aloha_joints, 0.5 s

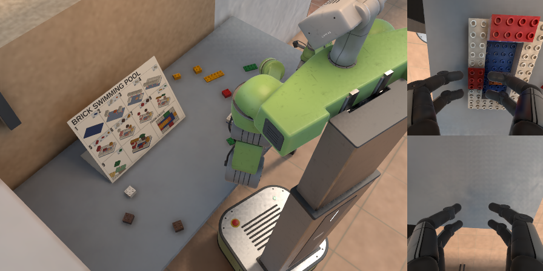R joints 30 -37 94 49 51 -135 88, 395 -382 70, 0 0 -100, 38 -92 0, 50, tips 19 -33 147, 18 33 147, -18 33 147, -18 -33 146. L joints -49 -19 62 69 60 -148 -47, 331 -95 42, 0 0 -100, 92 40 0, 38, tips 18 27 131, 18 -27 130, -18 -27 130, -18 27 130. Torso joints 638. Base. Camera -332 627 1249, 48 -31 -82, -54 -84 0
[-0.862, -0.325, 1.088, 1.207, 1.052, -2.585, -0.814, 0.30, 0.018, 0.027, 0.131, 0.018, -0.027, 0.130, -0.018, -0.027, 0.130, -0.018, 0.027, 0.130, 0.532, -0.639, 1.645, 0.853, 0.887, -2.365, 1.530, 0.39, 0.019, -0.033, 0.147, 0.018, 0.033, 0.147, -0.018, 0.033, 0.147, -0.018, -0.033, 0.146, 0.638, 0.000, 0.000, 0.000]

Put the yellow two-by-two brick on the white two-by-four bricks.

[-0.861, -0.344, 1.168, 1.168, 1.101, -2.643, -0.767, 0.30, 0.018, 0.027, 0.130, 0.018, -0.027, 0.130, -0.018, -0.028, 0.130, -0.018, 0.027, 0.131, 0.532, -0.639, 1.644, 0.853, 0.887, -2.365, 1.530, 0.39, 0.019, -0.033, 0.147, 0.018, 0.032, 0.146, -0.018, 0.032, 0.147, -0.018, -0.033, 0.147, 0.638, 0.000, 0.000, 0.000]
